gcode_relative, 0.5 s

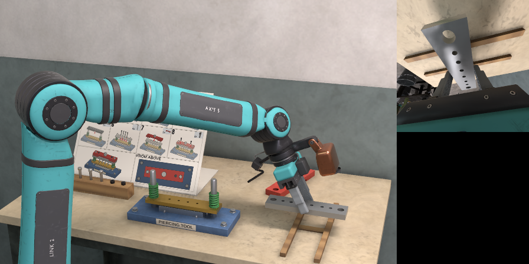R 543 -456 73, 2 -45 -89, 100 5 0, 50. Camera -814 -769 776, 86 38 -35, 40 -92 -1

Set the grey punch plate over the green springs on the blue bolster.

G91 G1 X0.4 Y122.0 Z51.4 A0.0 B0.0 C0.0 S39.9
